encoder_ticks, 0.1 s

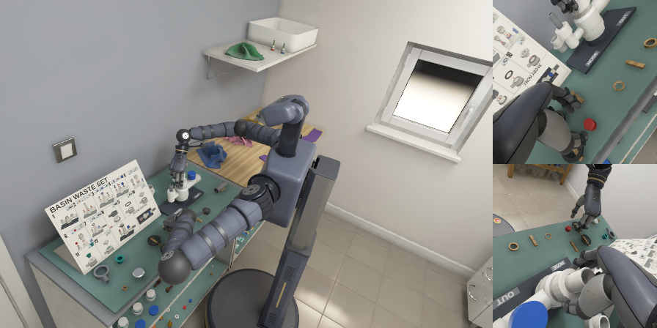R joints 74 28 -82 79 110 -71 -66, 525 -47 153, 0 -1 -100, -33 94 -1, 45, tips 13 16 124, 24 77 125, 6 76 125, -10 40 61, -21 40 55. L joints 61 68 -97 131 26 -47 56, 397 189 73, 0 0 -100, -87 50 0, 39, tips 15 -20 124, 24 -74 125, 6 -74 126, -10 -40 66, -21 -39 59. Torso joints 723. Base. Camera -96 983 1131, 23 -79 -57, -92 -37 14
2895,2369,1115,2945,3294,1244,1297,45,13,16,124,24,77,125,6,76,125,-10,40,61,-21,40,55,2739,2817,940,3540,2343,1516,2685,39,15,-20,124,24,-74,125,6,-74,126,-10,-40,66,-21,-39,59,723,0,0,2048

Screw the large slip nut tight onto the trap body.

2898,2452,1081,3095,3161,1426,1646,31,16,33,121,23,67,124,6,68,123,-10,40,59,-21,40,54,2739,2818,940,3541,2343,1515,2685,39,15,-20,124,24,-73,125,6,-74,126,-10,-40,66,-21,-39,59,723,0,0,2048
